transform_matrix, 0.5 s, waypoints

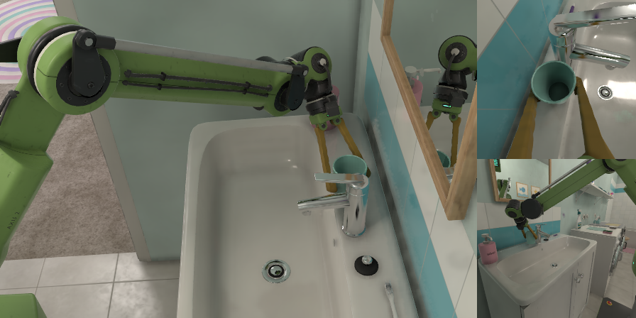R 795 378 212, 28 -58 -77, -90 -43 -1, 69. Camera 611 -486 1108, -4 73 -69, 100 -2 -8
matrix: 0.325 -0.904 0.277 0.795 -0.697 -0.427 -0.576 0.378 0.639 -0.006 -0.769 0.212; gripper: 0.069

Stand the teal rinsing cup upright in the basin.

matrix: 0.365 -0.879 0.306 0.777 -0.678 -0.476 -0.560 0.384 0.638 -0.003 -0.770 0.212; gripper: 0.058
